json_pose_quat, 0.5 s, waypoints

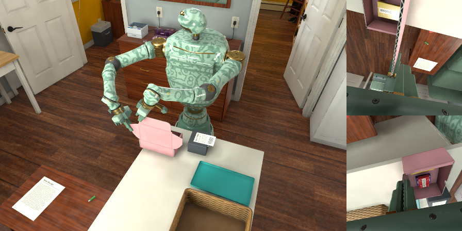R 550 -197 137, 0 50 -87, -100 0 0, 2. L 570 -114 256, 0 -42 -91, 100 1 -1, 0. Base. Camera 1351 415 1088, -69 -30 -66, -40 92 -1
{"right": {"position": [0.550, -0.197, 0.137], "rotation": [0.184, -0.684, 0.682, 0.182], "gripper": 0.002}, "left": {"position": [0.570, -0.114, 0.256], "rotation": [0.151, 0.686, 0.695, -0.154], "gripper": 0.000}, "base": [0.000, 0.000, 0.000]}

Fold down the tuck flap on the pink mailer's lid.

{"right": {"position": [0.550, -0.196, 0.135], "rotation": [0.179, -0.684, 0.684, 0.180], "gripper": 0.000}, "left": {"position": [0.560, -0.114, 0.253], "rotation": [0.152, 0.685, 0.696, -0.153], "gripper": 0.001}, "base": [0.000, 0.001, -0.001]}
